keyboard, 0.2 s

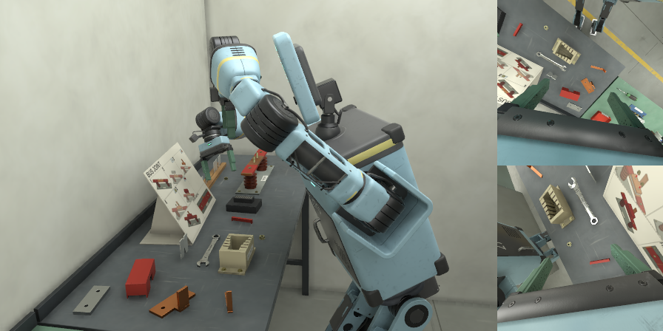R -121 504 1570, 20 87 -45, -80 41 44, 110. L -64 266 1219, 0 100 0, 16 0 -99, 110. Base. Camera 724, -1 29 96, 100 4 0

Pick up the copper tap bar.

R> a17 f4 s18 q7 j3
